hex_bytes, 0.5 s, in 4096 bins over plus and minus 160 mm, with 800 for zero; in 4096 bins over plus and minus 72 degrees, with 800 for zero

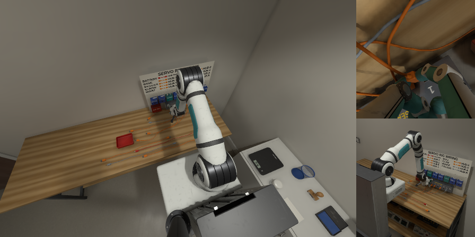R -40 895 704, -21 76 62, -25 -65 72, 38, tips 0 28 100, 11 -2 145, 16 22 108, -15 20 107, -16 -3 147. Camera 950, 0 83 56, 100 0 0

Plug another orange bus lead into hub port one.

80581A8DC7FF8077FAC27800800800800800800800800800800800800800800800
